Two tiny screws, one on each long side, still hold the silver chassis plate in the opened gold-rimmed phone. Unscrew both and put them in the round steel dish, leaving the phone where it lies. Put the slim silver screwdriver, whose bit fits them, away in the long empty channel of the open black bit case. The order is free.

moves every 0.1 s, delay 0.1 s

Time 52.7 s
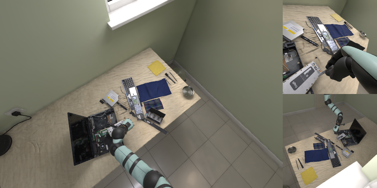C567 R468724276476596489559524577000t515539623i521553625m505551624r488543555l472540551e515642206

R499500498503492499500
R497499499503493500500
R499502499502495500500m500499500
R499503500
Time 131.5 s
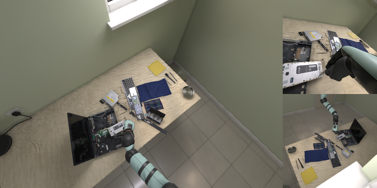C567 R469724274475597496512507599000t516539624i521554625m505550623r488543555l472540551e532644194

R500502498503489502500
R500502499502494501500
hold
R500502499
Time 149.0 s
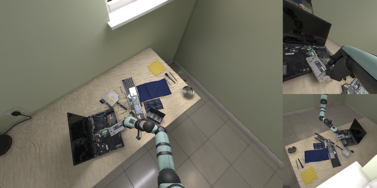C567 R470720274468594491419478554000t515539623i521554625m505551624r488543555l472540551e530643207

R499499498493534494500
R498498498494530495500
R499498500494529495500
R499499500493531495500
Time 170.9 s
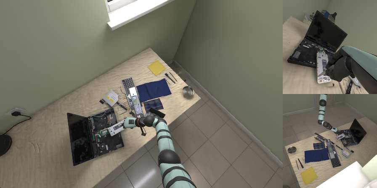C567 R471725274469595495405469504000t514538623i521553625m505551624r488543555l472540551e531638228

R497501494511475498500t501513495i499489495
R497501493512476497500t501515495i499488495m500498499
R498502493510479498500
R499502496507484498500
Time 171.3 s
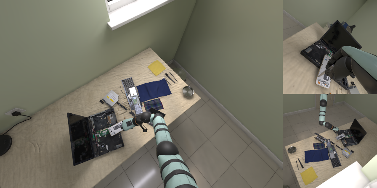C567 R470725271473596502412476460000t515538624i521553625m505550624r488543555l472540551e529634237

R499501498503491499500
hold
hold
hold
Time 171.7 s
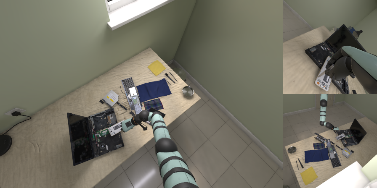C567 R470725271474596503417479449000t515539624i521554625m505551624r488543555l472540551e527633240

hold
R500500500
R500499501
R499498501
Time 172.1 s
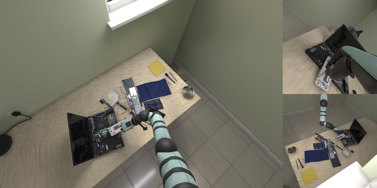C567 R470724271474596503417479449000t515539624i521554625m505551624r488543555l472540551e527633240

R499497500t500508497i499491496m500499499
R500497499
R500497500
R500497501
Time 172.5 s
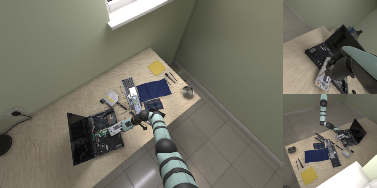C567 R470723271474596503417479449000t515538624i521554625m505551624r488543555l472540551e527633240

R500497500
R500497499
R500497500
R500496500
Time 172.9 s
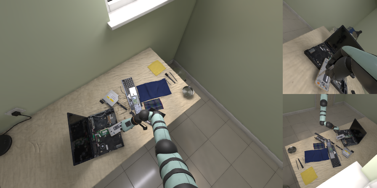C567 R470722271474596503417479449000t515538624i521554625m505551624r488543555l472540551e527634239

R500496500
R500497500
R500497501500502500500
R500497502495511501500
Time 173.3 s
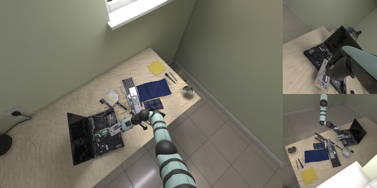C567 R470720271474596503416479449000t515538624i521554625m505551624r488543555l472540551e527634238

R499497503489521502500
R501498507484533503500
R502500508480542502500t501510497
R503502507480546501500t501512496i499490496m500497499
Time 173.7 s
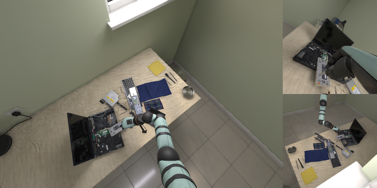C567 R470719273471596495405471490000t515538624i521554625m505551624r488543555l472540551e530637231

R502502506483546500500t501514495i499489496
R500501502486543498500t501515494i499488495m500496498
R498500500490539495500t501514495
R498499500492536494500
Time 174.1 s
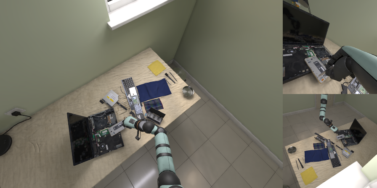C567 R470720275468594491421479557000t515539623i521553625m505551624r488543555l472540551e530643206

R499499499493533495500
R499499500493531495500
R499499500493531495500
R499499501494531495500
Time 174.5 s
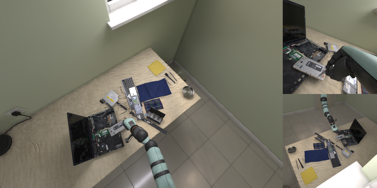C567 R470719275472596494457493590000t515538624i521553625m505551624r488543555l472540551e533644188

R500500500494531496500
R500500501493531496500
R500501501492532496500
R499501500491534496500
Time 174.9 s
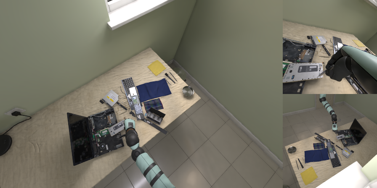C567 R470719276475597496503505600000t515538624i521553625m505551624r488543555l472540551e536644190

R499501499491534495500
R499500500492530496500
R499501499494523497500
R500503498496512497500
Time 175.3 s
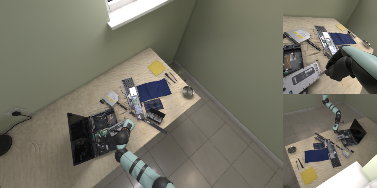C567 R470719276476597496545514588000t515538624i521553625m505551624r488543555l472540551e524644200

hold
R500502500t501510497i499491497m500498499
Rt501509497i499492497
hold
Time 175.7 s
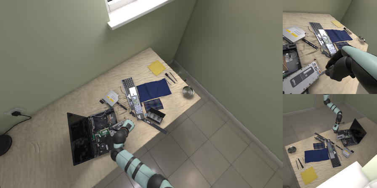C567 R470721275478598495554516583000t515538624i521553625m505551624r488543555l472540551e519643202

hold
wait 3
R499499499
R499499498
hold
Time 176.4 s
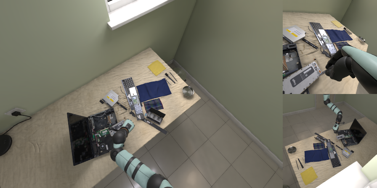C567 R470720275478598495554516583000t515538624i521553625m505551624r488543555l472540551e518643203

R500500499
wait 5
R500501500
R500502500
R500502500
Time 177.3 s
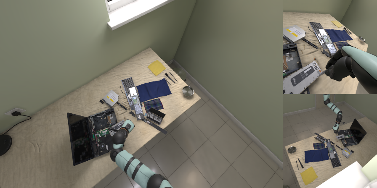C567 R470721275479598495554516583000t515538624i521553625m505551624r488543555l472540551e519643202

R500502500
R500502500
R500503500
R500503500
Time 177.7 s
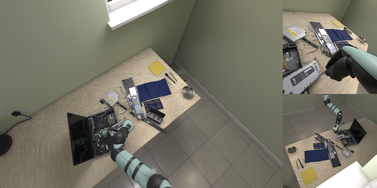C567 R470722275479598495554516583000t515538624i521553625m505551624r488543555l472540551e518643202

R500504500
R500504500
R500503500
R500503500
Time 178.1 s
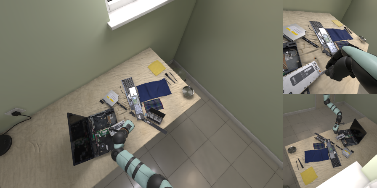C567 R470723275479598495554516583000t515538624i521553625m505551624r488543555l472540551e518643203

R500503500
hold
Rt502510497i499491496
Rt502512496i499490496m500497499
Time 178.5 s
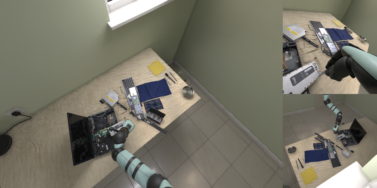C567 R470724275478598495554516583000t515538624i521553625m505551624r488543555l472540551e518643203

Rt502514495i499489495m500496498
Rt502515494
hold
Rt502512496i499490496m500497499
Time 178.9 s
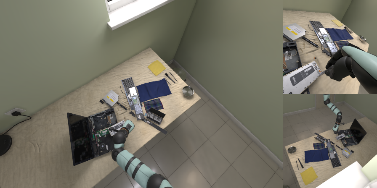C567 R470724275479598495554516583000t515538624i521553625m505551624r488543555l472540551e518643203

Rt501509497i499492496m500498499
Rt501511497i499490497
R500502500t501513496i499490496m500497499
R500503500t501509497i499491497m500498499
R500503499t501511496i499490496
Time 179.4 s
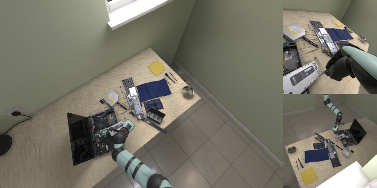C567 R470724275478598495554516583000t515538624i521553625m505551624r488543555l472540551e518643203

R500503498500499500500t502513495m500497498
R500503498501496501500t502515494i499489495m500496498
R500503499502491501500
R501503499503486502500
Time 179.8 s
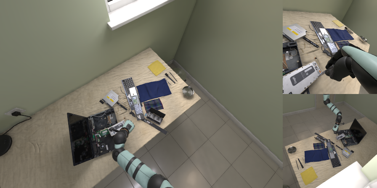C567 R470724275478597496552516584000t515538624i521553625m505551623r488543555l472540551e520643202

R501503499504483503500
R502503498505481503500
R500503498505481503500
R501503498505481503500
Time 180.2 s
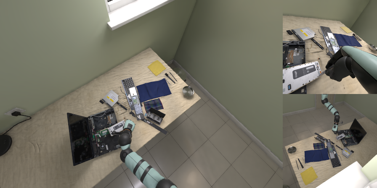C567 R470724275476597496530512595000t515539623i521553625m505551624r488543555l472540551e528644197

R500503498505481502500
R500503497504484502500
R499502498503488502500
R501503498
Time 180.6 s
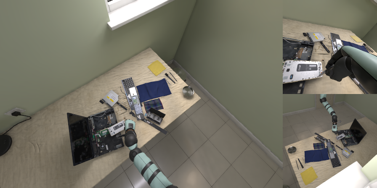C567 R470724275474597496503505600000t515539623i521553625m505551624r488543555l472540551e534644191

hold
R500503498500499500500
hold
hold
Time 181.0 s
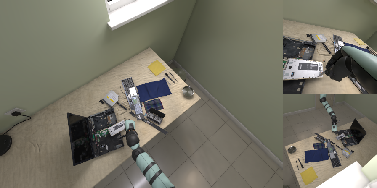C567 R470724275474596496498504600000t515539623i521553625m505551624r488543555l472540551e535644190

hold
R500503499501494501500
R500503499503487501500
R501503498505481502500t501514495i499488495
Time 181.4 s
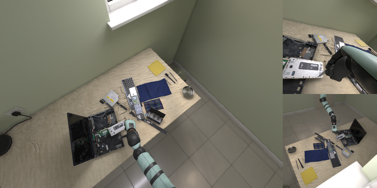C567 R470725275473596496491502600000t515539623i521553625m505551624r488543555l472540551e535644190

R501503498506476503500
R501504498506474504500
R500503498506474504500
R500503498507474504500
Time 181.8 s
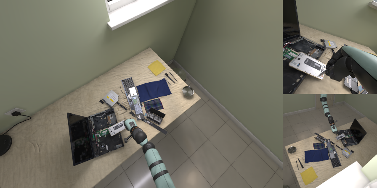C567 R470725275471595495458492590000t515539623i521553625m505551624r488543555l472540551e533644188

R500504498507473504500
R500504498507473504500
R500503497507473504500
R500503497506474503500
